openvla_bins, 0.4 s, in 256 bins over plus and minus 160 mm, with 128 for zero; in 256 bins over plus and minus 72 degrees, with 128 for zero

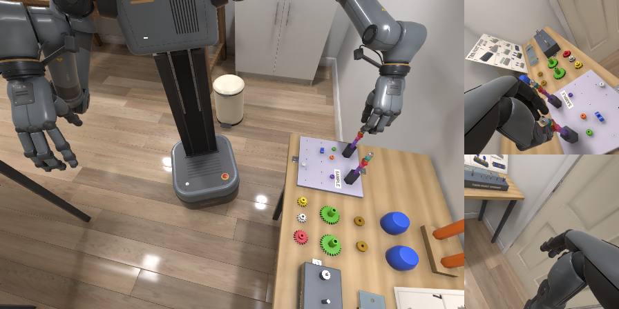R -348 -29 474, 2 58 81, 21 79 -57, 96, tips 17 -13 122, 29 106 123, 6 107 125, -18 107 121. L 393 -91 639, 3 57 82, 15 -82 56, 19, tips 17 -29 123, 25 -65 124, 6 -64 124, -13 -40 67. Base. Camera 639, -2 -58 -81

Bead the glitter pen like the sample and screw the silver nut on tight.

128 128 128 128 128 128 255 128 128 128 128 128 128 128 128 128 128 128 128 127 130 127 127 88 72 51 128 128 128 128 128 128 128 128 128 128 128 128 128 128 128
